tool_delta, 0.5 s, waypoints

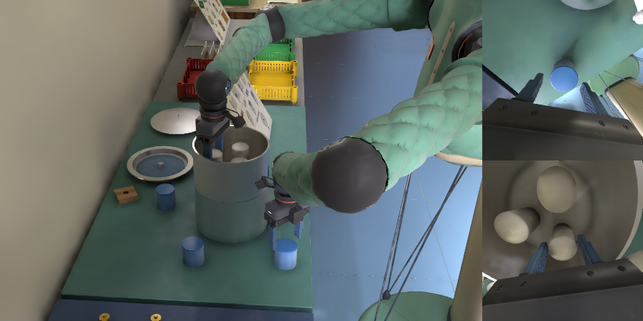R -72 844 1414, -1 100 -1, -39 -1 -92, 57. L 116 976 1230, 0 100 0, 81 0 58, 72. Base. Camera 1058, 0 52 86, 100 0 0

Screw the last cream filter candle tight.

R500500500500500513479 L500500500 B500500500
